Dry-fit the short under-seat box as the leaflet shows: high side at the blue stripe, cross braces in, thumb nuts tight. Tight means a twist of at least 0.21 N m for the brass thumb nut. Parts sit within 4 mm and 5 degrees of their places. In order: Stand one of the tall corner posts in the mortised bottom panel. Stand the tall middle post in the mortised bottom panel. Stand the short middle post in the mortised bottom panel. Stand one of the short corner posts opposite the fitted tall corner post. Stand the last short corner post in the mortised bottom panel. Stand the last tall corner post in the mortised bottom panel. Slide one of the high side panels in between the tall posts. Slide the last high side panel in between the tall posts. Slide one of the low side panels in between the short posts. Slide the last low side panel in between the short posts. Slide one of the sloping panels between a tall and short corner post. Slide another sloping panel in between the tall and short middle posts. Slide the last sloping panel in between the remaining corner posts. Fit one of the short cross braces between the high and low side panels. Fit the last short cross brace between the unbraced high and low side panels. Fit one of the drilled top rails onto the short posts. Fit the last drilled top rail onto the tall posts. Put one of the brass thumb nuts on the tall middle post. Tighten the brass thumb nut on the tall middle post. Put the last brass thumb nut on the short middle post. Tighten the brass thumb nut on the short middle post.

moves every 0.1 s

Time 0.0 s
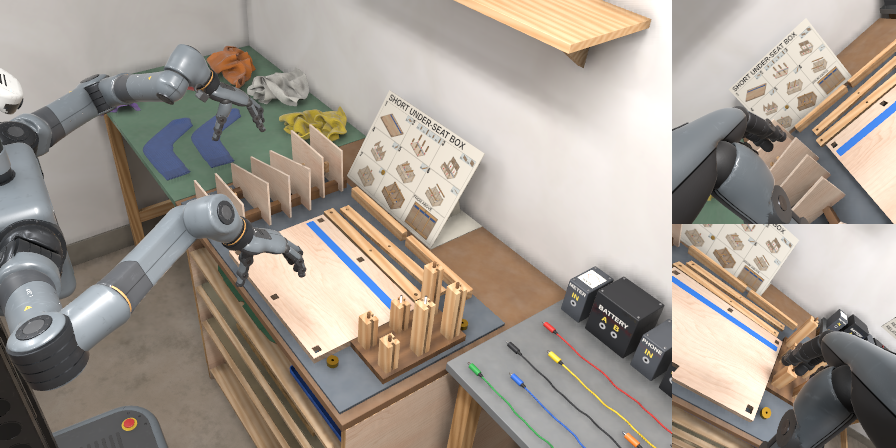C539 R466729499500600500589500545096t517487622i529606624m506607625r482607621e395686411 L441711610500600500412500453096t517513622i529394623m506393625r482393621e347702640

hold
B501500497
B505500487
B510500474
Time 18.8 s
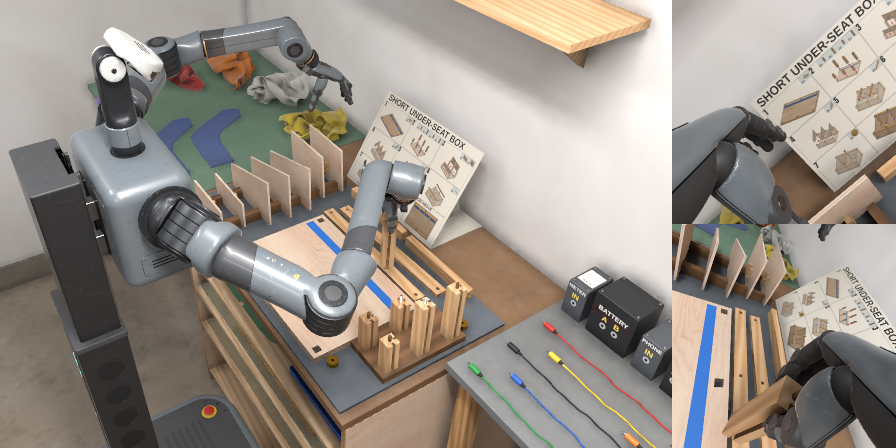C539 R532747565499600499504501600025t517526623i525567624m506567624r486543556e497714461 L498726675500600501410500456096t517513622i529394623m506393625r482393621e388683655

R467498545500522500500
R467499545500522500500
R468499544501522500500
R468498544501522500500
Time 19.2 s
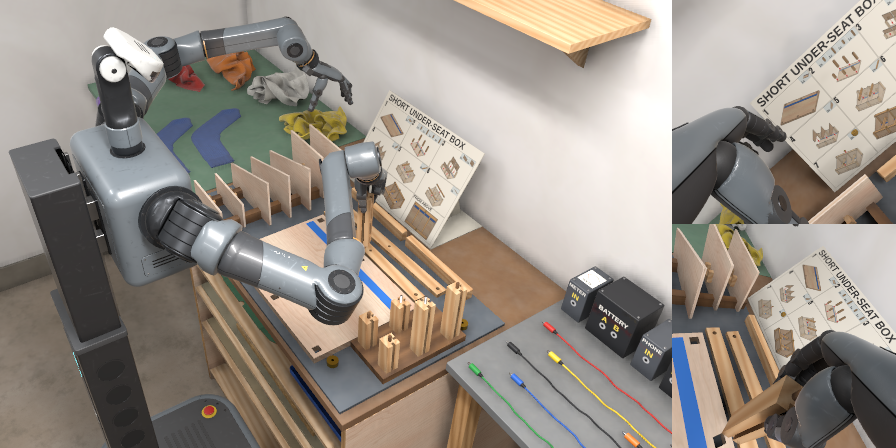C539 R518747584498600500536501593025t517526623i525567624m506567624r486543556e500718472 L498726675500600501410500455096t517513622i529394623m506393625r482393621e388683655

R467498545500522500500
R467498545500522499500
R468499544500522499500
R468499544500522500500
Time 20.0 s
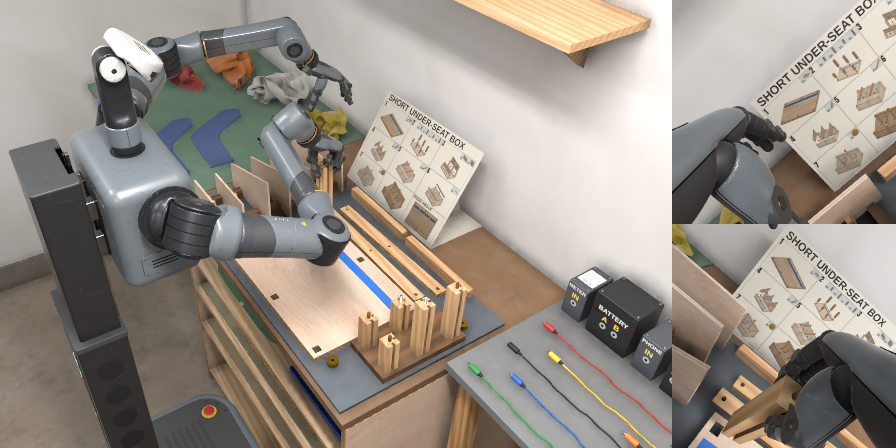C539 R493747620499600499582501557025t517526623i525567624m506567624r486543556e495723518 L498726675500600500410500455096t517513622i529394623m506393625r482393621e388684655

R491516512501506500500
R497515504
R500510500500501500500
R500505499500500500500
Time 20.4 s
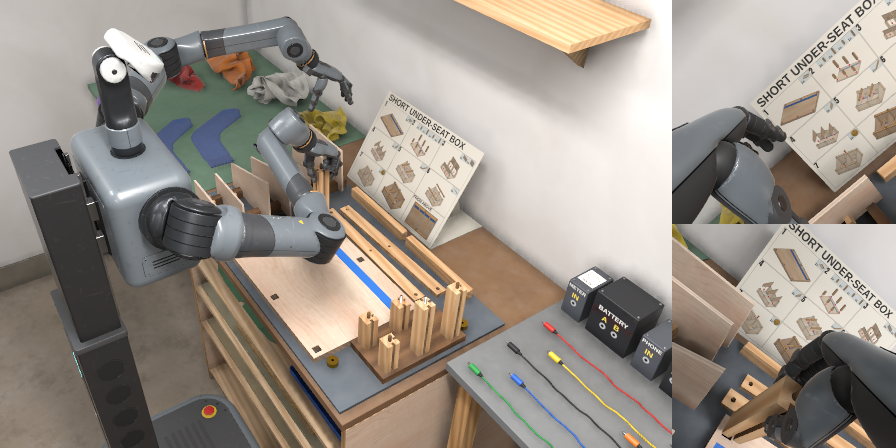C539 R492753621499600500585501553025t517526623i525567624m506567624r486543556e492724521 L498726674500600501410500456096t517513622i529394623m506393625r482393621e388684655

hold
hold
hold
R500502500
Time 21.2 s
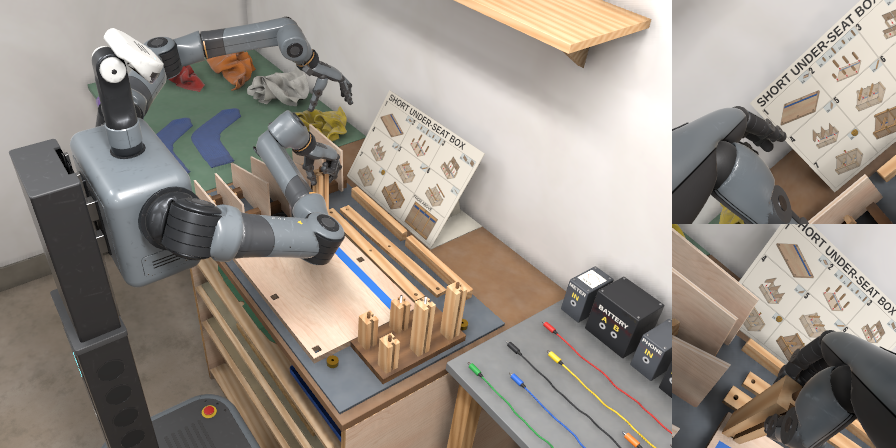C539 R491756622499600499585501553025t517526623i525567624m506567624r486543556e492725521 L498726675500600500410500456096t517513622i529394623m506393625r482393621e388684655

R500505500
R500506499
R500507499
R500507500
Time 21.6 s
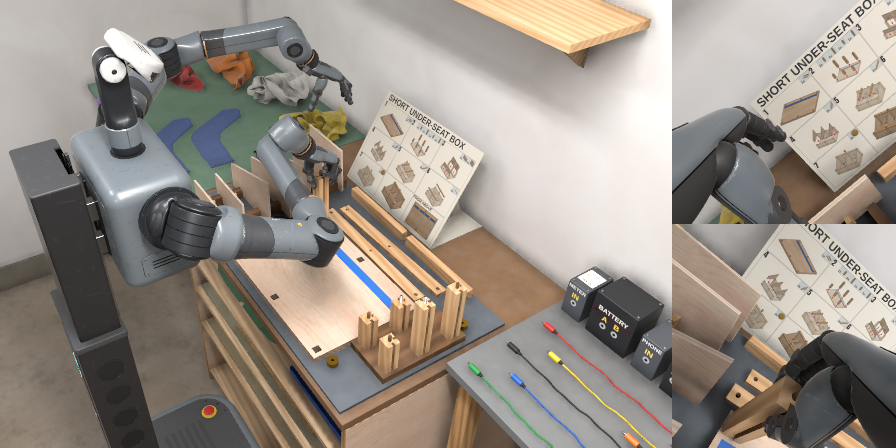C539 R491759621499600499585501553025t517526623i525567624m506567624r486543556e491726521 L498726675500600500410500456096t517513622i529394623m506393625r482393621e388684655

R500506500
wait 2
Rt503524492i499487496m500488495
Rt501508498i500496499m500496499
Rt500499500i500501500m500501500
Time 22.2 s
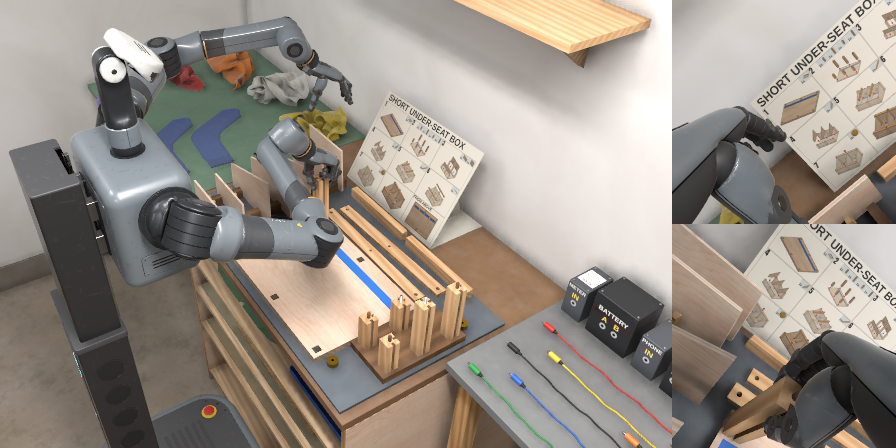C539 R491760621499600499585501553027t517525623i525568624m506568624r486543556e491727521 L498726675500600500410500456096t517513622i529394623m506393625r482393621e388684655

Rt500499500
Rt500499500i500502500m500502500
Rt500499500i500502500m500502500
Rt500495500i501506500m500506500r500499502
Rt500491500i501509500m500509500r500499505
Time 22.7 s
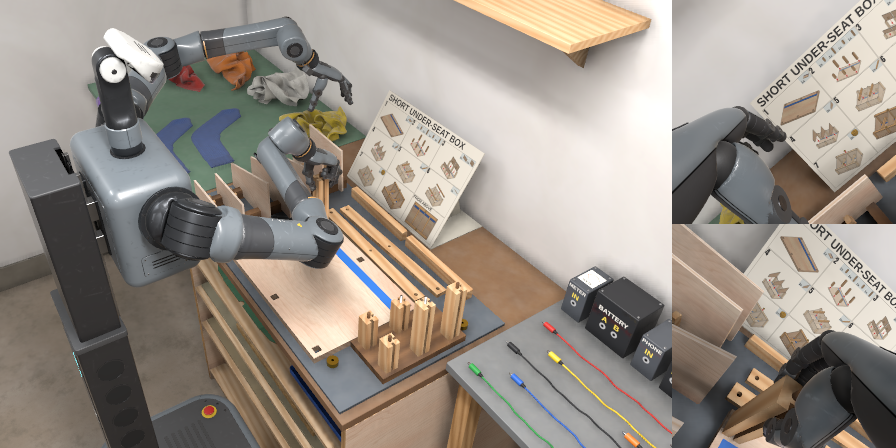C539 R491760621499600499585501553033t517522623i526571624m506571625r486542557e491727521 L498726675500600500410500456096t517513622i529394623m506393625r482393621e388684655

Rt500493500i501507500m500507500r500499505
Rr500499505
Rr500499505
Rr500499505
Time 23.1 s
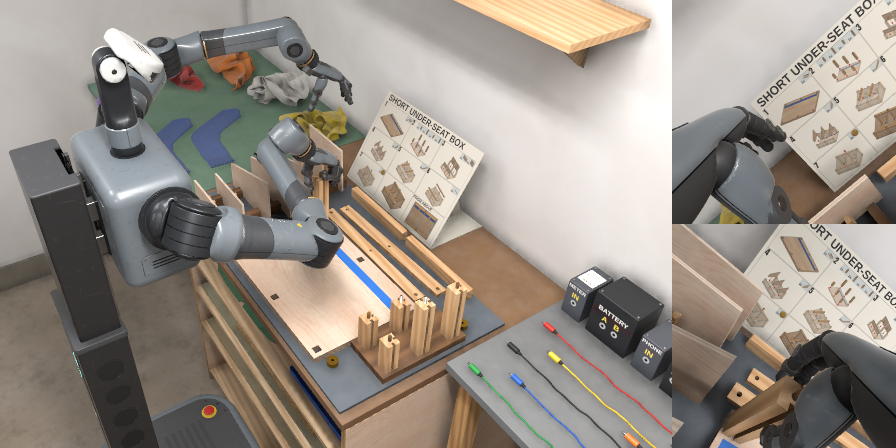C539 R491760621499600499585501553047t517515623i526578624m506578625r487541563e491727521 L498726675500600500410500456096t517513622i529394623m506393625r482393621e388684655

hold
hold
R500499500
R500496500
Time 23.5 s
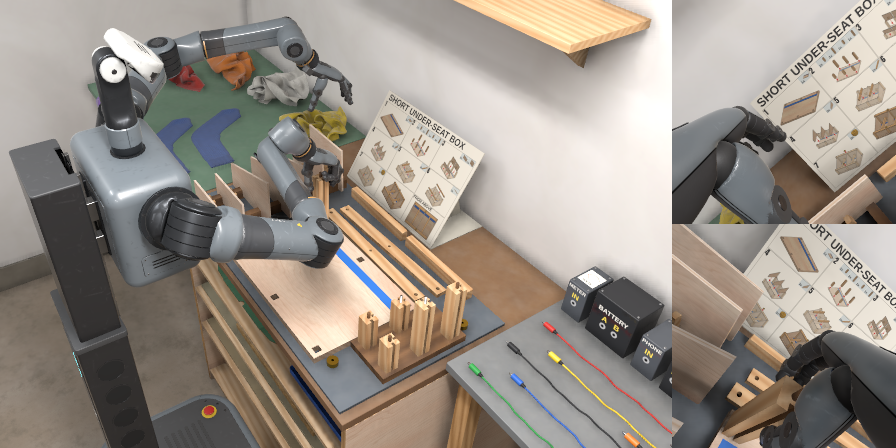C539 R491760621499600499585501553047t516515623i526578624m506578625r487540566e491727521 L498726675500600500410500456096t517513622i529394623m506393625r482393621e388684655

R500491500
R499483500
R499475499
R500469499e504486505
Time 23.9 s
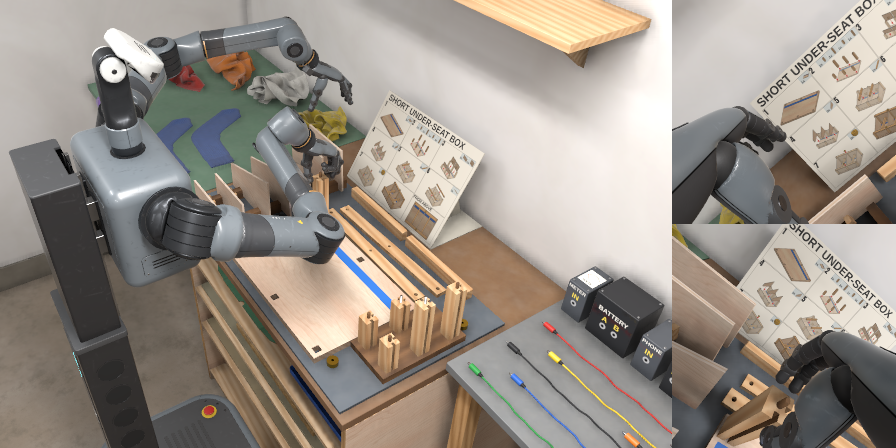C539 R491751621499600499585501553047t517515623i526578624m506578625r487540567e492725522 L498726675500600500410500456096t517513622i529394623m506393625r482393621e388684655

R502469496e506485502
R508473483
R515481468
R521489457
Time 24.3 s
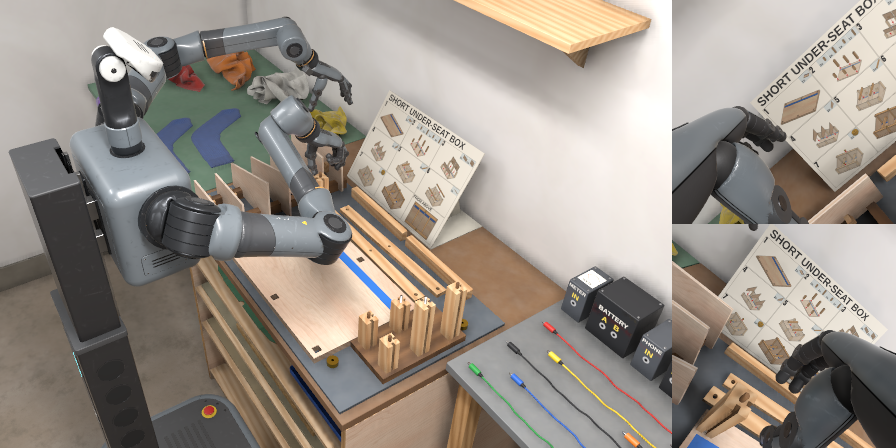C539 R495741612499600499585501553047t517515623i526578624m506578625r487540567e495721517 L498726675500600500410500455096t517513622i529394623m506393625r482393621e388683655

R523495451
R524498449
R524499448e507504448
R524500448e504501445
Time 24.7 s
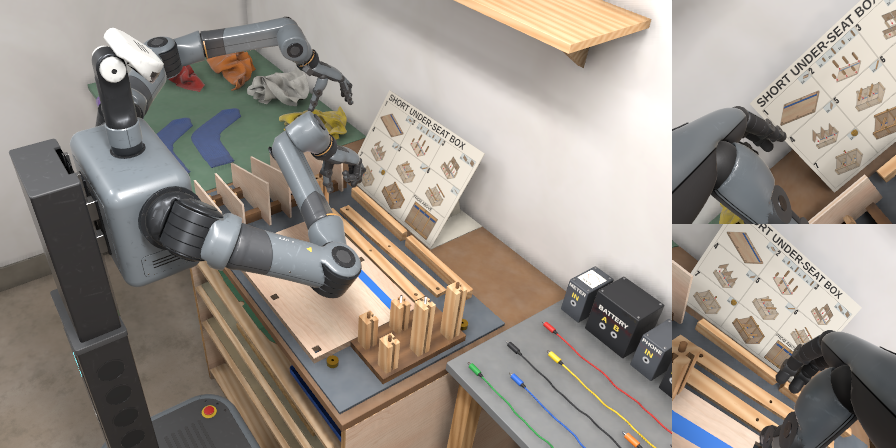C539 R506740590499600500585501553047t517515623i526578624m506578625r487540567e499724496 L498726675500600500410500456096t517513622i529394623m506393625r482393621e388683655

R525500448e500499445
R525500448
R525500448
R524499448
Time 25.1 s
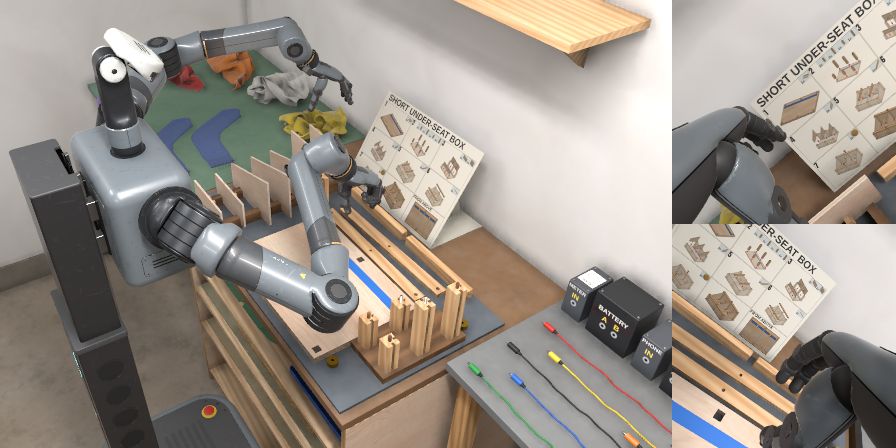C539 R516740568499600500585501553047t517515623i526578624m506578625r487540567e497724472 L498726674500600500410500456096t517513622i529394623m506393625r482393621e388684655

R524499449500500500500
R524499449
R524500448
R525500448
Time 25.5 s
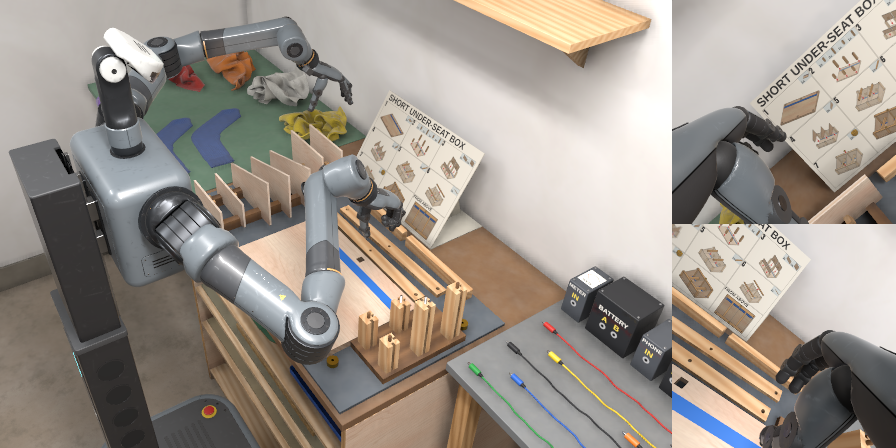C539 R527740545499600500585501553047t517515623i526578624m506578625r487540567e489719450 L498726675500600500410500456096t517513622i529394623m506393625r482393621e388684655

R525499449
R525499449 L500500500
R524499449
R524499449500500499500
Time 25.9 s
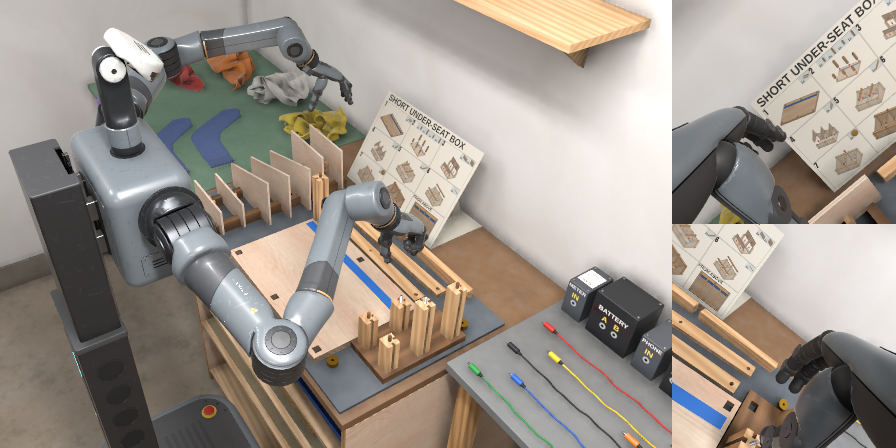C539 R537739523499600500585501553047t517515623i526578624m506578625r487540567e476714434 L498726675500600500410500456096t517513622i529394623m506393625r482393621e388684655

R524500450
R523502453
R520505459
R514512471
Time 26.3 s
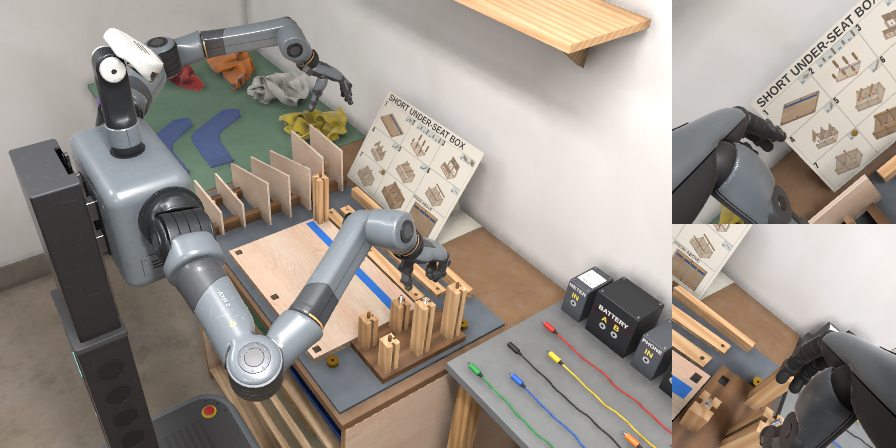C539 R546741504500600501585500553047t517515623i526578624m506578625r487540567e467717428 L498726674500600500410500456096t517513622i529394623m506393625r482393621e388684655

R508517484
R504516493
R501511498
R499506500
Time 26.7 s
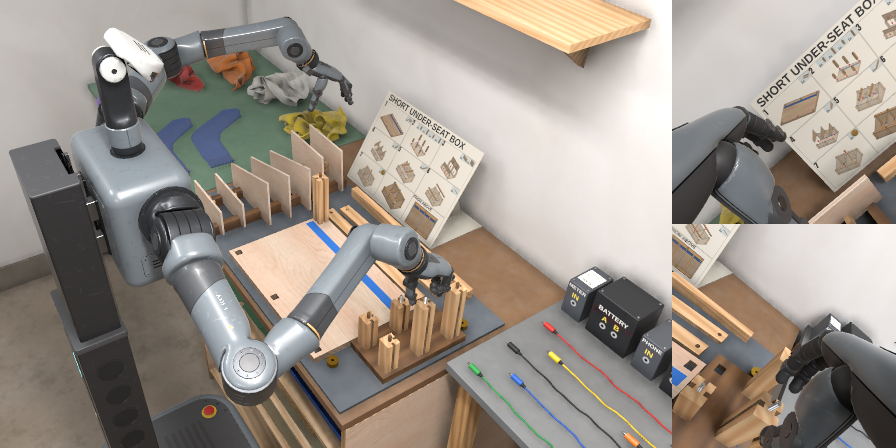C539 R548747501500600500585500553047t517515623i526578624m506578625r487540567e464719427 L498726675500600500410500456096t517513622i529394623m506393625r482393621e388684655

hold
hold
hold
R501503500
R501507500
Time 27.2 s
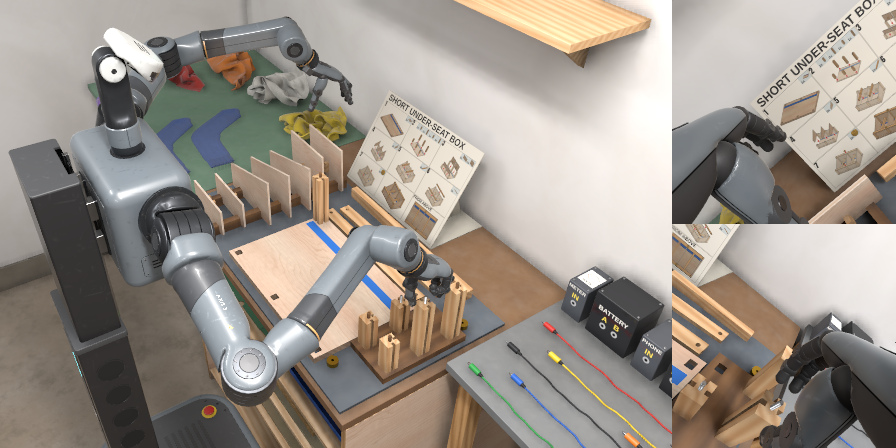C539 R548748501500600500585500553047t517515623i526578624m506578625r487540567e464719427 L498726675500600501410500456096t517513622i529394623m506393625r482393621e388683655

R502514500
R502519500500501500500
R501521500
R500520500
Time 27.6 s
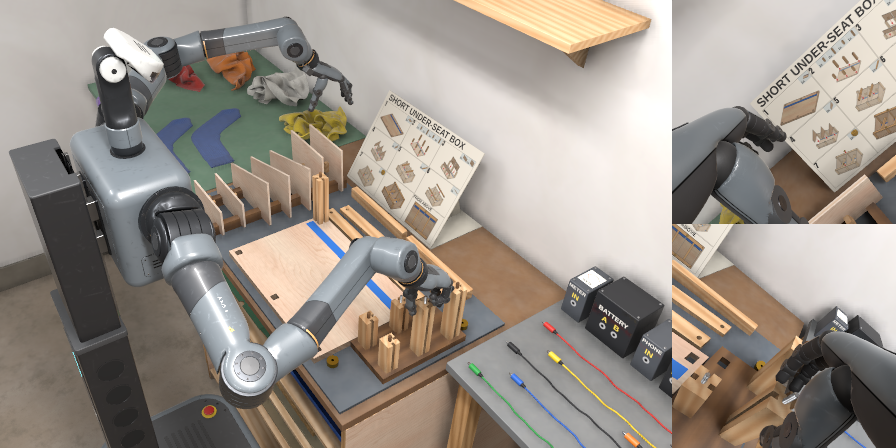C539 R548756501500600500585500552047t517515623i526578624m506578625r487540567e463722428 L498726675500600501410500456096t517513622i529394623m506393625r482393621e388683655

R500516500
R500510500
R500504500
hold
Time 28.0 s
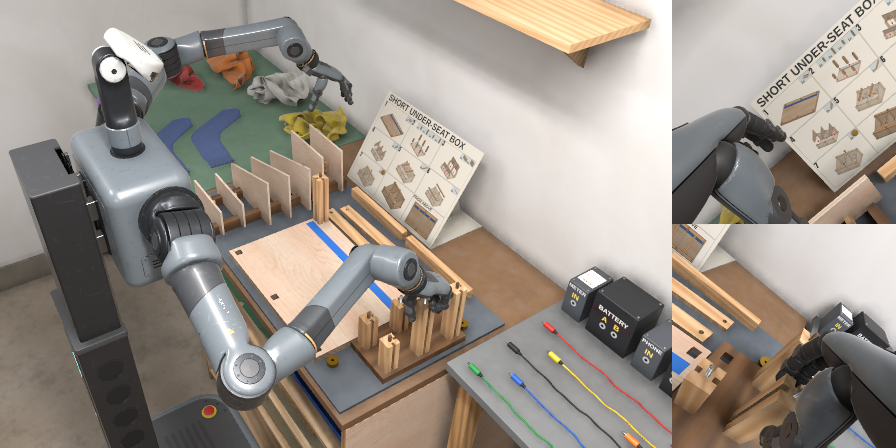C539 R548760501500600500585500552047t517515623i526578624m506578625r487540567e462723428 L498726675500600501410500456096t517513622i529394623m506393625r482393621e388683655

R500500500
hold
Rt500503500i500498500m500497500
Rt500505500i500495500m500495500
Rm500495500
Rt500504500i500495500m500495500
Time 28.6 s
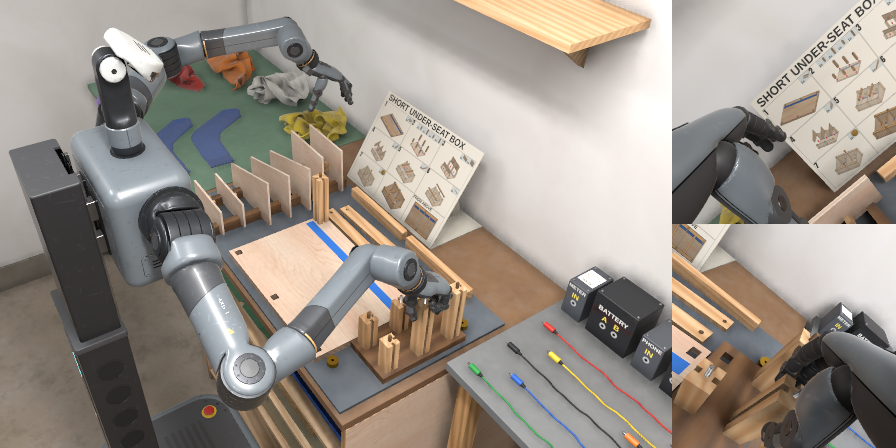C539 R548760501500600500585500552038t517519623i526574624m506574625r487540567e462723428 L498726675500600501410500456096t517513622i529394623m506393625r482393621e388683655

Rt500504500i500496500m500495500
Ri500496500m500495500
Rt500503500i500496500m500495500
Rt500504500i500496500m500495500
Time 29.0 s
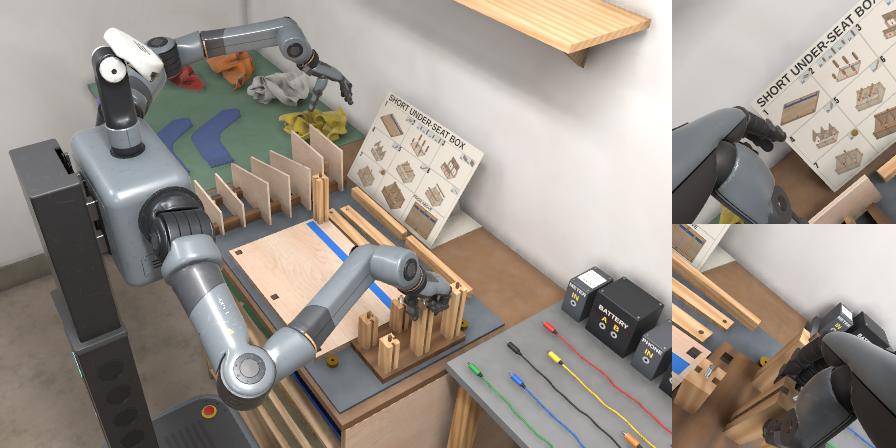C539 R548760501500600500585500552031t517522623i526569625m506568625r487540567e462723428 L498726675500600501410500456096t517513622i529394623m506393625r482393621e388683655

Rt500499500i500496500m500500499
Ri500498500m500501500
Rt501512498i500495499m500494498r500500499
Rt503526493i499490497m500487496r500500497
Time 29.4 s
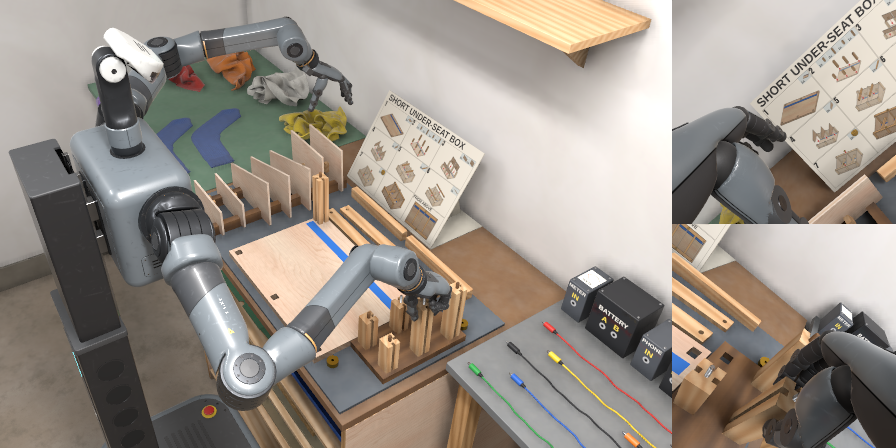C539 R548760501500600500585500552028t517523623i525567625m506567624r487540566e462723428 L498726675500600501410500456096t517513622i529394623m506393625r482393621e388683655

Rt504535488i499485495m500483493
Rr500500497
R500499500i499483494m500483493r500500497
R500495500r500500497
R500490500i499484495r500500497
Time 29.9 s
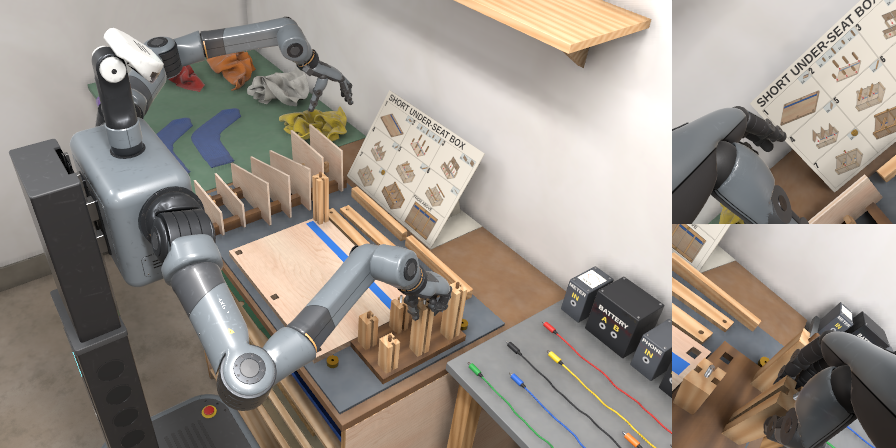C539 R549759501500600500585500552026t517524623i525567624m506566624r487540562e462723428 L498726675500600501410500456096t517513622i529394623m506393625r482393621e388684655

R499483500
R499474500r500501497e505488498
R500464500
R499456501500499500500
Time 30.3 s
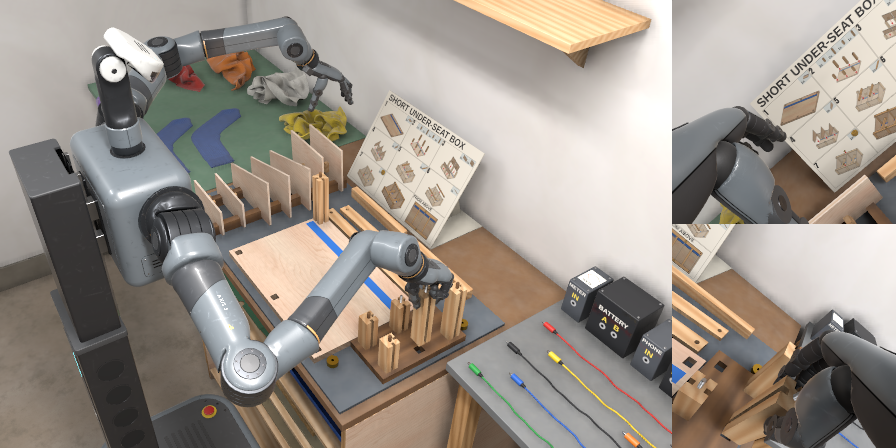C539 R548749501500600500585500552026t517524623i525567624m506566624r487541558e464719427 L498726675500600501410500455096t517513622i529394623m506393625r482393621e388683655

R497450505500494500500r500501498
R495448511500487501500
R492457520500476501500
R489470528500467500500
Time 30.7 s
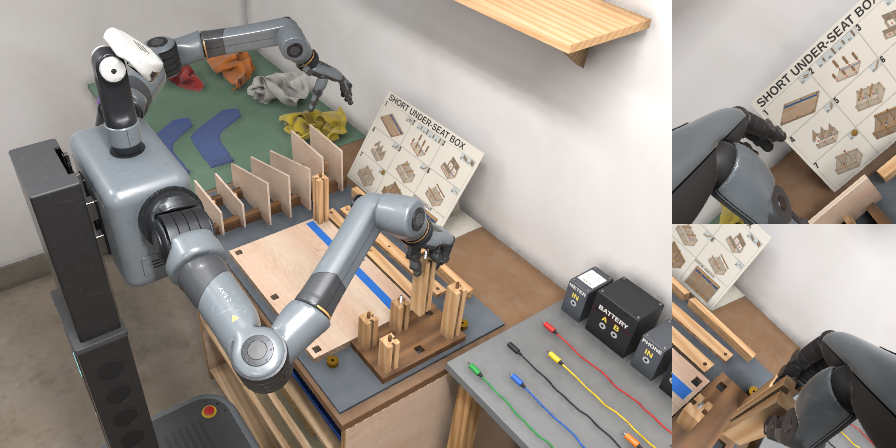C539 R546728506499600500573500568026t517524623i525567624m506566624r487542556e471712429 L498726674500600501410500456096t517513622i529394623m506393625r482393621e388683655

R488485532500463500500
R488494533500461500500
R488499532500461500500
R487500532501462500500
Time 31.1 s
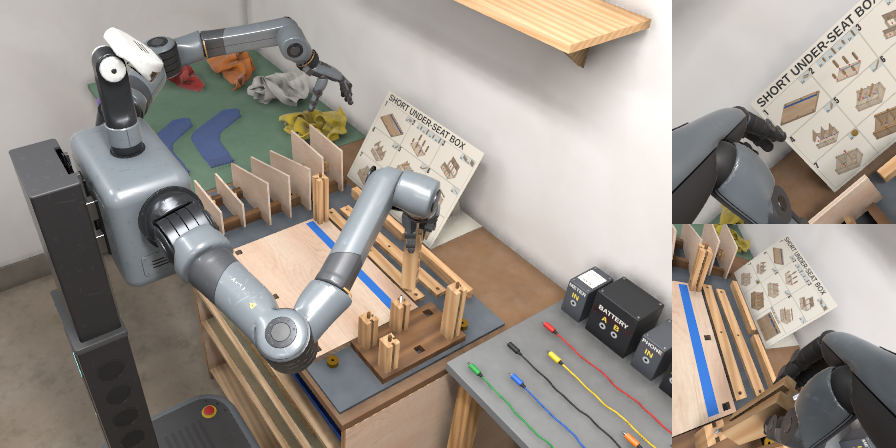C539 R541724520500600499525501597026t517524623i525567624m506566624r487542556e481709437 L498726674500600501410500455096t517513622i529394623m506393625r482393621e388683655

R487500533501462500500
R487500533500462500500
R487500534500461500500
R487500534500461501500
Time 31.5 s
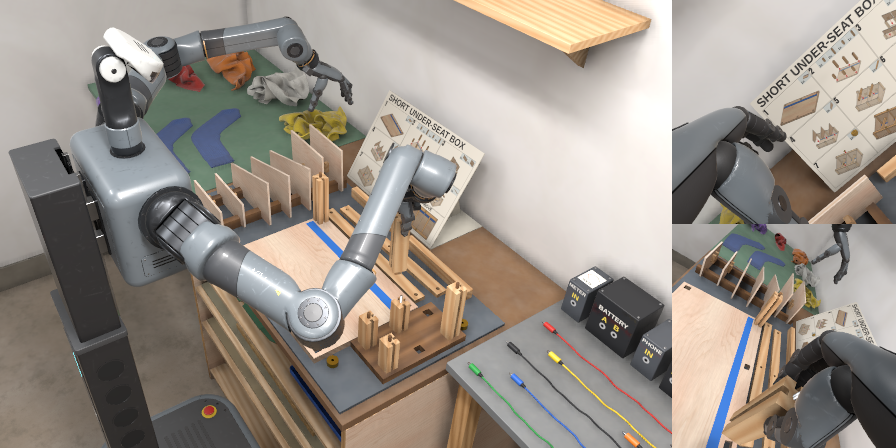C539 R536724534500600500468500595026t517524623i525567624m506566624r487542556e493711452 L498726674500600501410500455096t517513622i529394623m506393625r482393621e388683655

R487500533500461500500
R487500533500462500500e521490544
R486499533500462500500e519474539
R486498533500462500500e516467539
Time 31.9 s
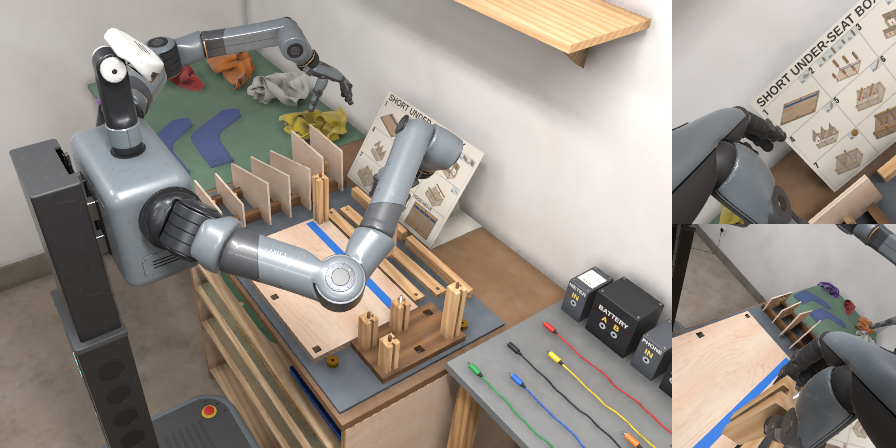C539 R530725549499600499420500561026t517524623i525567624m506566624r487542556e503706471 L498726675500600501410500455096t517513622i529394623m506393625r482393621e388684655

R487499532501463500500e512468540
R487500533501462500500e509467546
R487500533501462499500e505467548
R487500533500463499500e499468550
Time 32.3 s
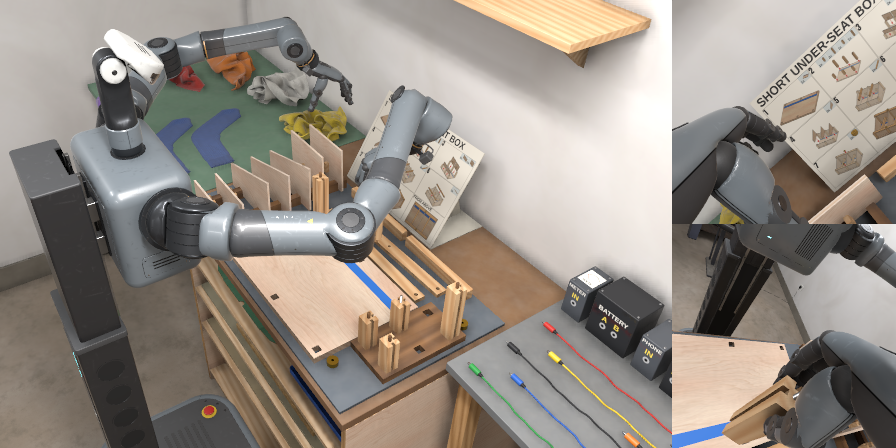C539 R525725563499600500400499508026t517524623i525567624m506566624r487542556e507692491 L498726675500600501410500455096t517513622i529394623m506393625r482393621e388684655

R487504532500463499500e494465551
R487510531500464499500e489467551
R490523525500470499500e489485542
R492536519501477500500e491500530
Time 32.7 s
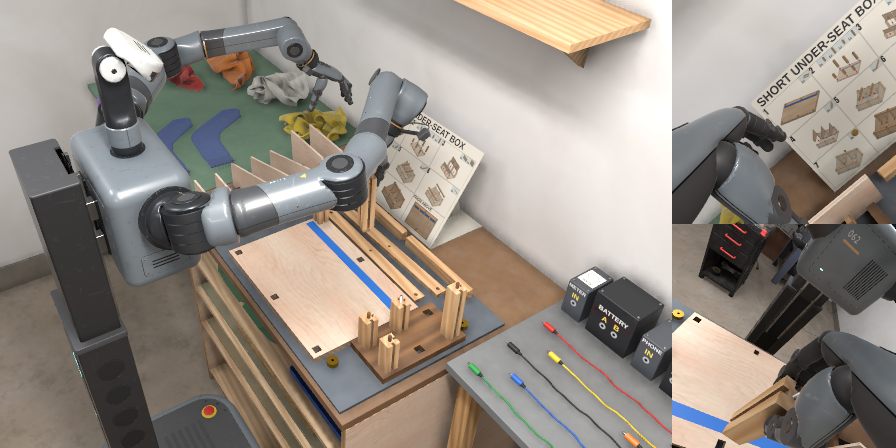C539 R519730576500600499410500457026t517524623i525567624m506566624r487542556e503680512 L498726675500600500410500455096t517513622i529394623m506393625r482393621e388683655

R497543510501487500500e495508518
R500542503e499512509
R500537500e501516503
R500530500500500499500e500513503
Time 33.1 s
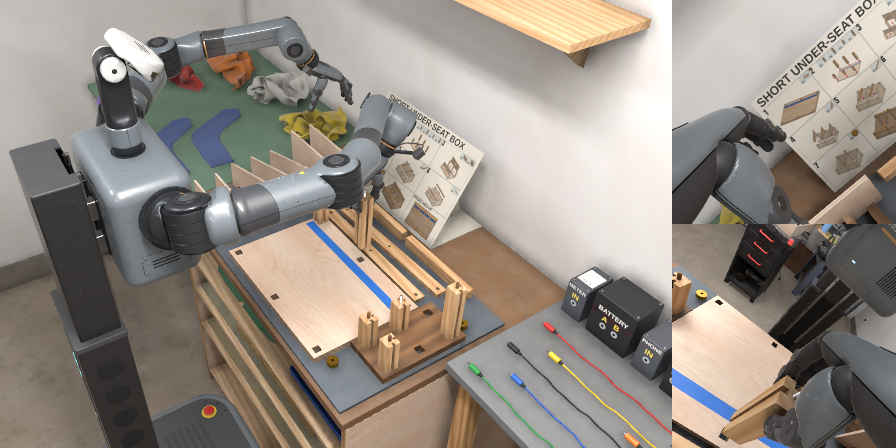C539 R518747579499600500415499447026t517524623i525567624m506566624r487542556e502686517 L498726675500600501410500456096t517513622i529394623m506393625r482393621e388683655

R499520500
R499511500
R500505500
hold
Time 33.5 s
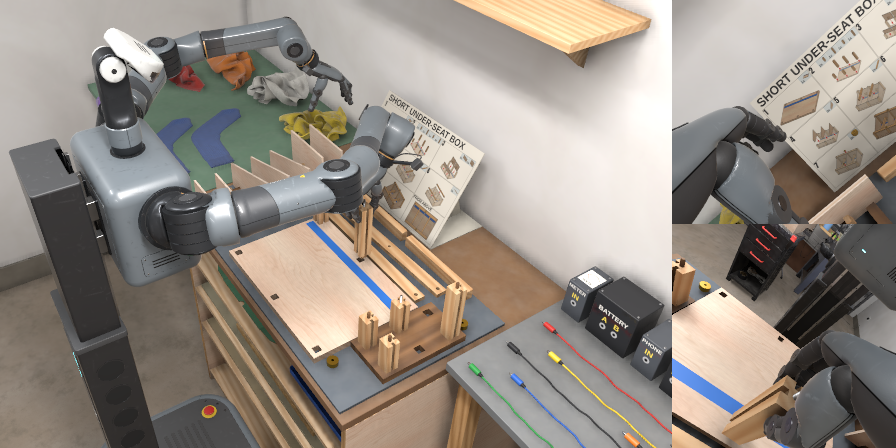C539 R518754579500600500415500447026t517524623i525567624m506566624r487542556e502688518 L498726675500600500410500456096t517513622i529394623m506393625r482393621e388684655

hold
hold
R498501500500499500500
R496504500501497500500
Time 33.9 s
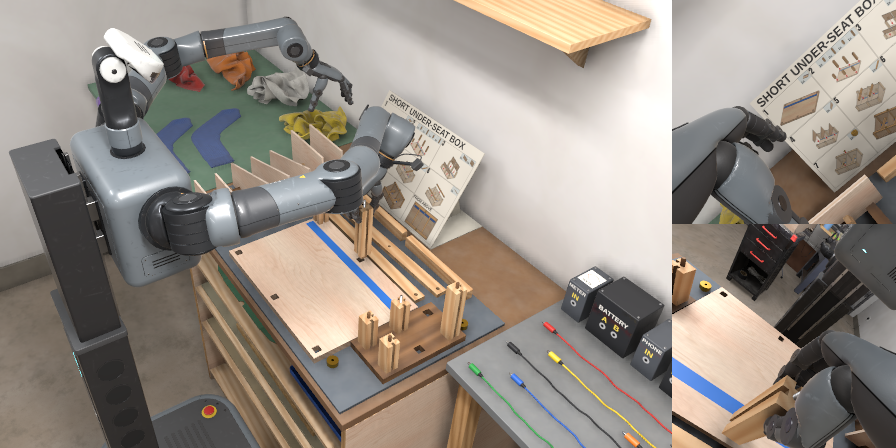C539 R518754579500600500415500447026t517524623i525567624m506566624r487542556e502688518 L498726675500600500410500456096t517513622i529394623m506393625r482393621e388684655

R497505500
R498505499500499500500
R499505499
R500506500t502532488r500501500
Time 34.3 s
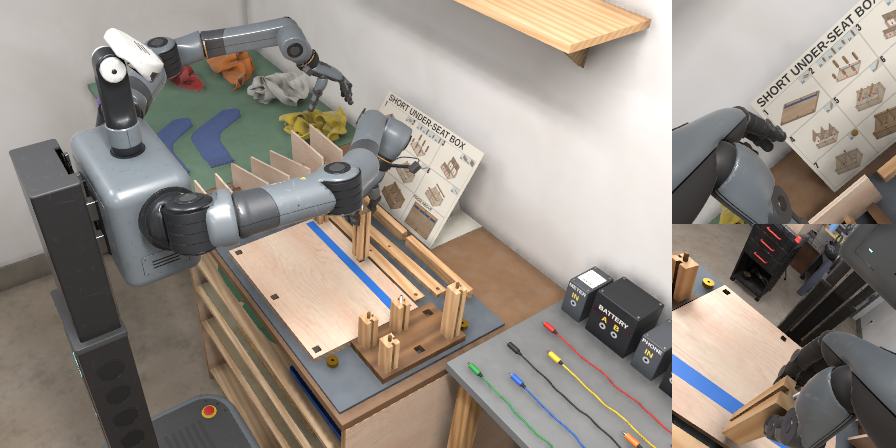C539 R517756579500600500417500445026t517524623i525567624m506566624r487542556e502690517 L498726675500600501410500456096t517513622i529394623m506393625r482393621e388684655

R500506500
R499507500
R500507500
R500506500
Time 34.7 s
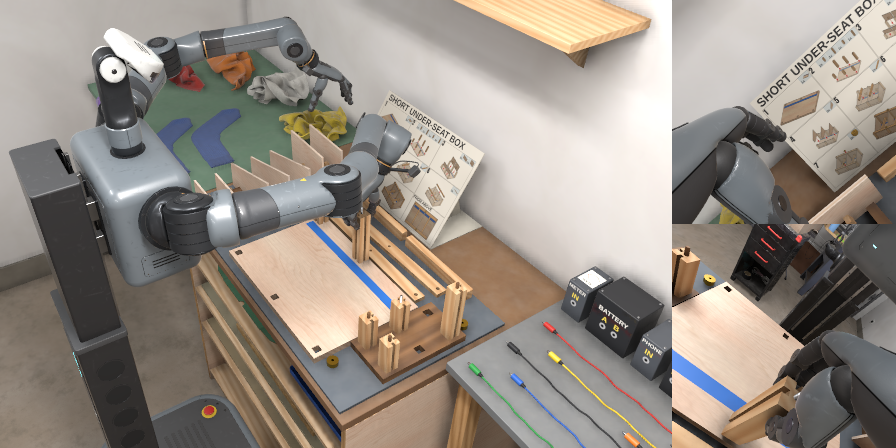C539 R517759579500600500417500445026t515525623i525567624m506567624r486543556e502691518 L498726675500600500410500456096t517513622i529394623m506393625r482393621e388684655

hold
hold
R500500500t505532488
hold
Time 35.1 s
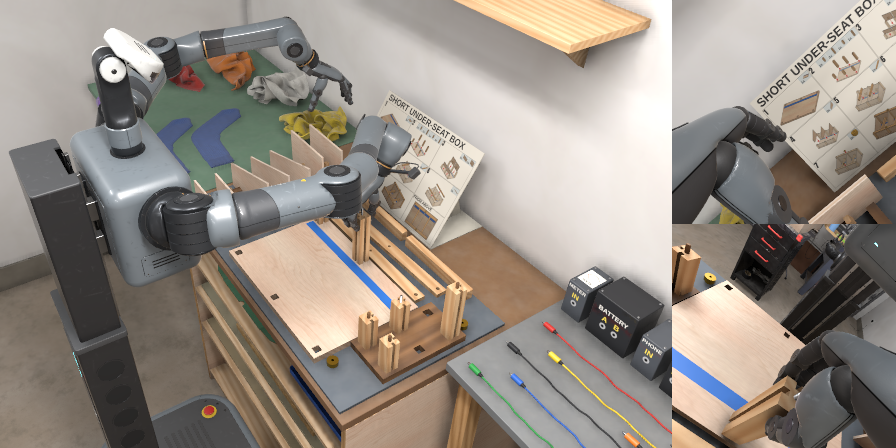C539 R517760579500600500417500445026t515525623i525567624m506567624r486543556e502692518 L498726675500600500410500456096t517513622i529394623m506393625r482393621e388684655

Rt504525493i499488497m500487495
Rt501509498i500496499m500495498
Rt499500500i500501500m500501500
Rt499499500i500501500
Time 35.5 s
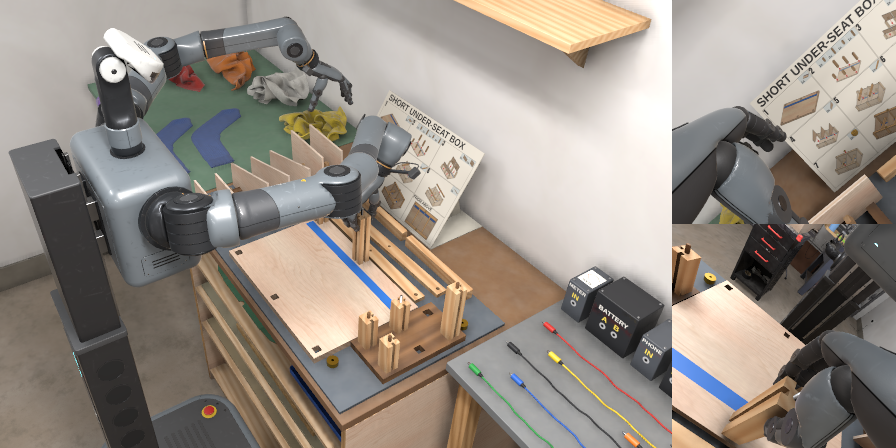C539 R517760579500600500417500445029t516523623i525568625m506568625r486543556e502692518 L498726675500600501410500456096t517513622i529394623m506393625r482393621e388684655

Rt499499500i500502500m500502500
Rt500498500i500502500m500502500
Rt500495500i501506500m500506500r500499502
Rt501492500i501509500m500509500r500499505
Rt501494500i501507500r500499505
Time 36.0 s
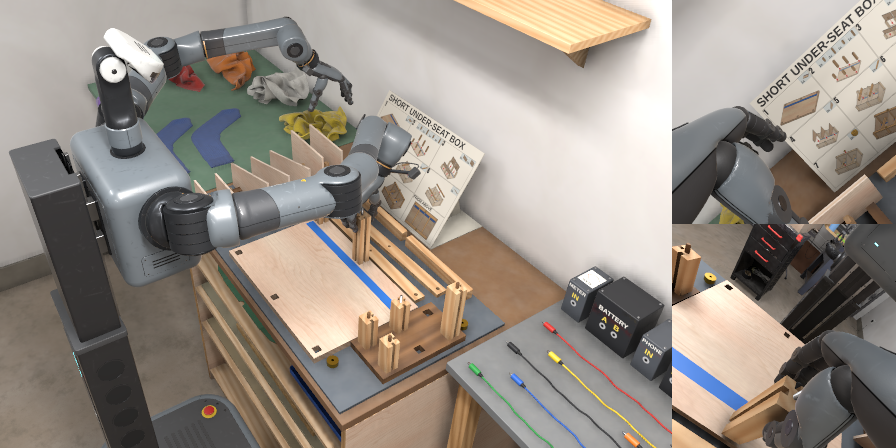C539 R517760579500600500417500445040t515518624i526574625m506574625r487542558e502692518 L498726675500600500410500456096t517513622i529394623m506393625r482393621e388684655

Rt501497500m500504500r500499505
Rr500499505
Rr500499504
Rr500499503
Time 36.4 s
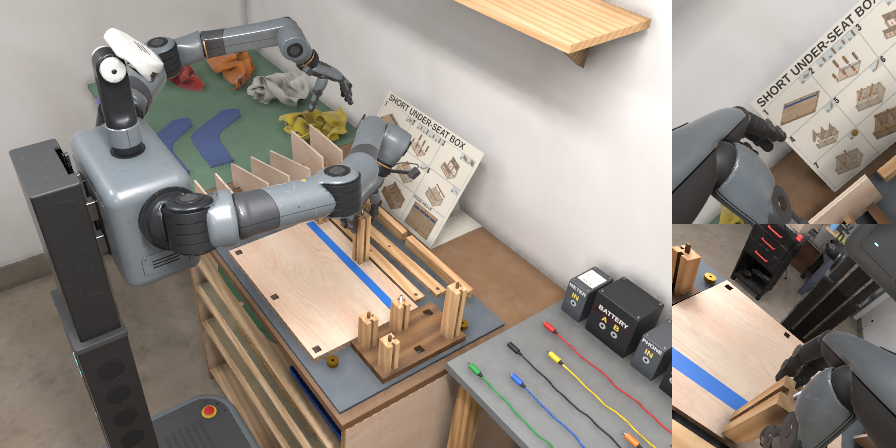C539 R517760579500600500417500445047t516515624i526578625m506578625r487541565e502692518 L498726675500600500410500456096t517513622i529394623m506393625r482393621e388684655

hold
R500499499r500500501
R500496499r500500501
R500491500
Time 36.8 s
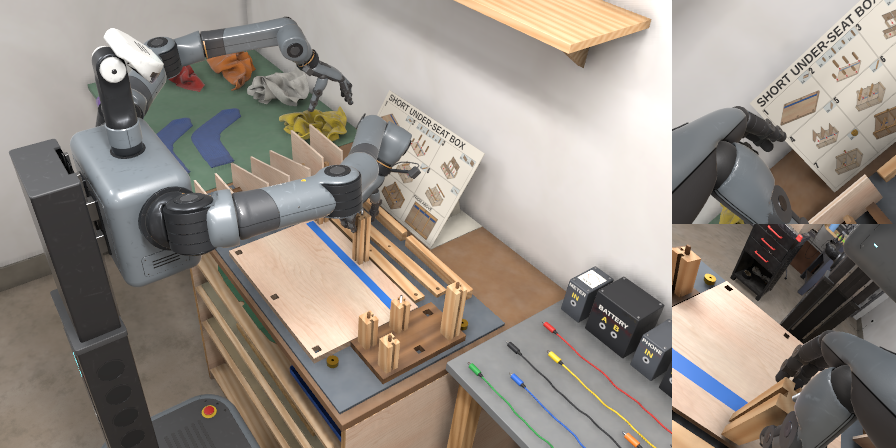C539 R517759579500600500417500445047t516515624i526578625m506578625r487540566e502691518 L498726675500600500410500456096t517513622i529394623m506393625r482393621e388684655

R500484500
R499478500
R499472500e500484498
R501470497e500481496
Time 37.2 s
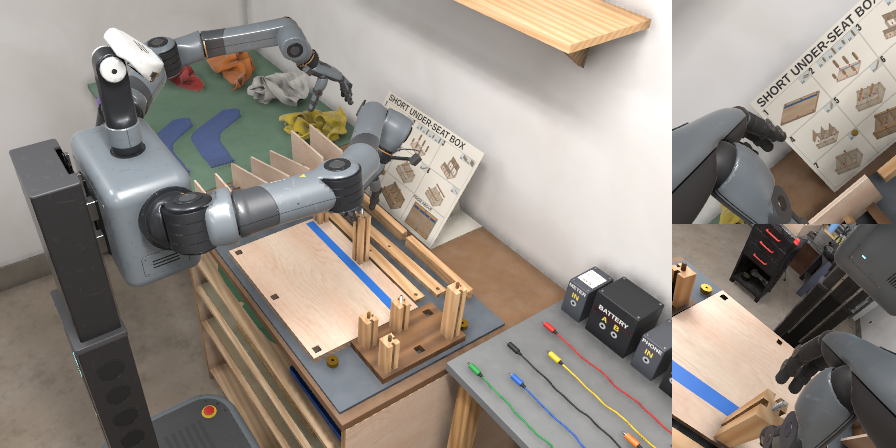C539 R517749579500600501417501445047t516515624i526578625m506578625r487540567e502687517 L498726675500600500410500456096t517513622i529394623m506393625r482393621e388683655

R505476485e504486484
R510486471e508492472
R515497459e509494464
R517505453
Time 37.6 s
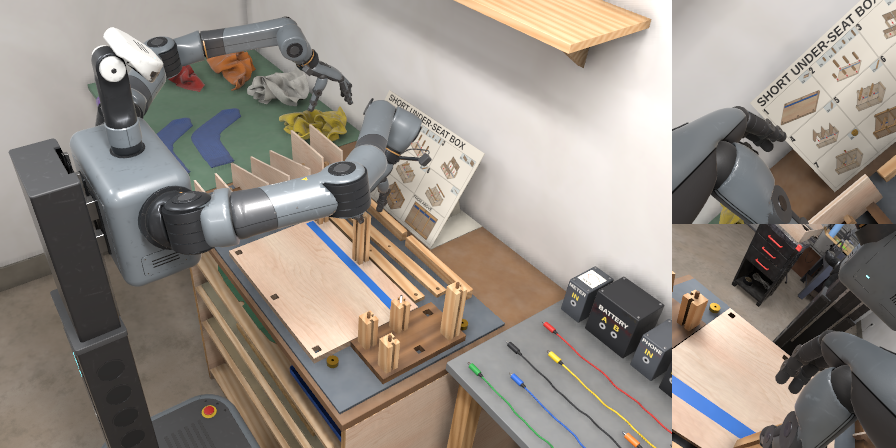C539 R522744565500600501417501445047t516515624i526578625m506578625r487540567e505682506 L498726675500600500410500456096t517513622i529394623m506393625r482393621e388683655

R517510450499501501500
R517511450
R517512450e500499462
R517512450499501500500
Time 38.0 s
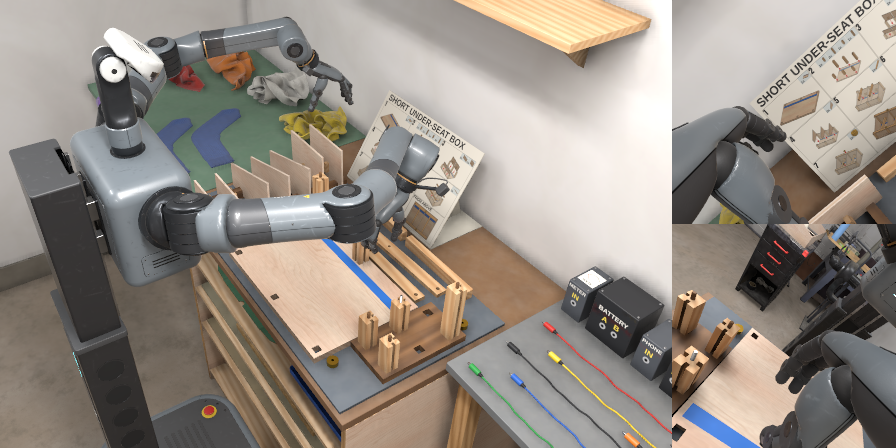C539 R529749544500600500416500445047t516515624i526578625m506578625r487540567e506682488 L498726675500600500410500456096t517513622i529394623m506393625r482393621e388684655

R517511451
R517512451
R515514456
R513516463499501500500e496500482
